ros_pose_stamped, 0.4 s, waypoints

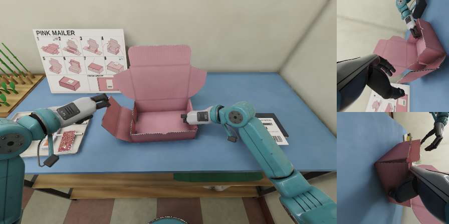R 550 -101 25, 62 5 -78, -5 100 3, 4, tips 13 42 122, 20 61 123, 4 61 124. L 489 236 154, 67 1 -74, -46 80 -40, 53, tips 15 -9 124, 21 -78 126, 4 -76 125. Base. Head 0 50. Camera 184 0 503, 64 0 -76, 0 -100 0
right_pose: {position: {x: 0.5500, y: -0.1015, z: 0.0249}, orientation: {x: -0.018, y: 0.944, z: 0.023, w: 0.329}}
right_gripper: {position: 0.0037}
right_thumb: {thumb_x: 0.0125, thumb_y: 0.0424, thumb_z: 0.1217}
right_index: {index_x: 0.0202, index_y: 0.0607, index_z: 0.1230}
right_middle: {middle_x: 0.0043, middle_y: 0.0615, middle_z: 0.1239}
left_pose: {position: {x: 0.4894, y: 0.2363, z: 0.1538}, orientation: {x: -0.301, y: 0.882, z: -0.109, w: 0.345}}
left_gripper: {position: 0.0528}
left_thumb: {thumb_x: 0.0147, thumb_y: -0.0092, thumb_z: 0.1242}
left_index: {index_x: 0.0208, index_y: -0.0781, index_z: 0.1255}
left_middle: {middle_x: 0.0039, middle_y: -0.0758, middle_z: 0.1254}
base: {forward: 0.0000, left: 0.0000, turn_left: 0.000}
head: {pan: 0.000, tilt: 0.871}

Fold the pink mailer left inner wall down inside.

right_pose: {position: {x: 0.5498, y: -0.1021, z: 0.0169}, orientation: {x: -0.020, y: 0.945, z: 0.022, w: 0.327}}
right_gripper: {position: 0.0000}
right_thumb: {thumb_x: 0.0199, thumb_y: 0.0655, thumb_z: 0.1106}
right_index: {index_x: 0.0200, index_y: 0.0514, index_z: 0.1194}
right_middle: {middle_x: 0.0041, middle_y: 0.0542, middle_z: 0.1207}
left_pose: {position: {x: 0.4970, y: 0.2627, z: 0.1275}, orientation: {x: -0.360, y: 0.849, z: -0.141, w: 0.361}}
left_gripper: {position: 0.0506}
left_thumb: {thumb_x: 0.0147, thumb_y: -0.0132, thumb_z: 0.1242}
left_index: {index_x: 0.0209, index_y: -0.0789, index_z: 0.1255}
left_middle: {middle_x: 0.0037, middle_y: -0.0795, middle_z: 0.1259}
base: {forward: 0.0000, left: 0.0001, turn_left: 0.000}
head: {pan: 0.002, tilt: 0.870}
